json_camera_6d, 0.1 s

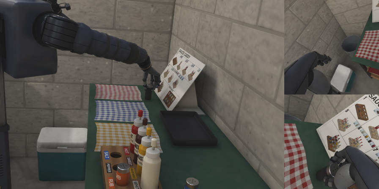R 37 -41 1756, -9 94 33, 68 -19 71, 31, tips 15 23 124, 21 68 126, 4 69 125, -12 63 122, -28 64 109. L -421 -322 1739, -8 94 33, -46 25 -85, 96, tips 15 12 123, 21 -106 124, 4 -106 125, -13 -107 122, -28 -104 102. Base. Camera 605, 9 -94 -33
{"right": {"position": [0.037, -0.041, 1.756], "rotation": [-0.732, -0.284, 0.619, 0.676, -0.189, 0.713], "gripper": 0.031, "thumb": [0.015, 0.023, 0.124], "index": [0.021, 0.068, 0.126], "middle": [0.004, 0.069, 0.125], "ring": [-0.012, 0.063, 0.122], "little": [-0.028, 0.064, 0.109]}, "left": {"position": [-0.421, -0.322, 1.739], "rotation": [0.881, 0.223, -0.416, -0.465, 0.252, -0.849], "gripper": 0.096, "thumb": [0.015, 0.012, 0.123], "index": [0.021, -0.106, 0.124], "middle": [0.004, -0.106, 0.125], "ring": [-0.013, -0.107, 0.122], "little": [-0.028, -0.104, 0.102]}, "base": [0.000, 0.000, 0.000]}

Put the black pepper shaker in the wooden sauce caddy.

{"right": {"position": [0.038, -0.062, 1.746], "rotation": [-0.732, -0.284, 0.619, 0.676, -0.189, 0.712], "gripper": 0.016, "thumb": [0.017, 0.042, 0.119], "index": [0.020, 0.056, 0.123], "middle": [0.004, 0.062, 0.123], "ring": [-0.013, 0.063, 0.122], "little": [-0.028, 0.065, 0.109]}, "left": {"position": [-0.421, -0.322, 1.739], "rotation": [0.881, 0.223, -0.416, -0.465, 0.252, -0.849], "gripper": 0.096, "thumb": [0.015, 0.012, 0.123], "index": [0.021, -0.106, 0.124], "middle": [0.004, -0.106, 0.125], "ring": [-0.013, -0.107, 0.122], "little": [-0.028, -0.104, 0.102]}, "base": [0.000, 0.000, 0.000]}
